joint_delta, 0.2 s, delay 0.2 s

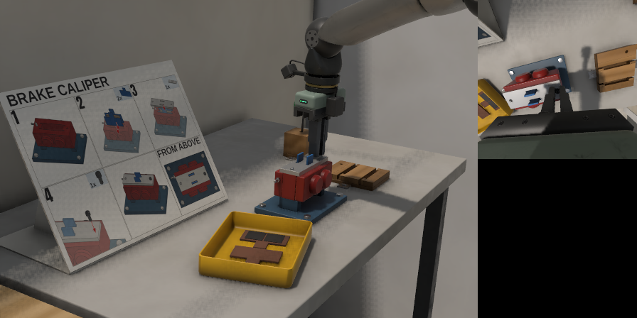R joints 26 25 9 91 -4 64 172, 543 -179 107, 0 0 -100, -15 -99 0, 9. Torso joints 420. Camera -61 1075 524, 51 -81 -31, -84 -54 4

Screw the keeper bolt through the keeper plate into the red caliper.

R542504556500475502180515
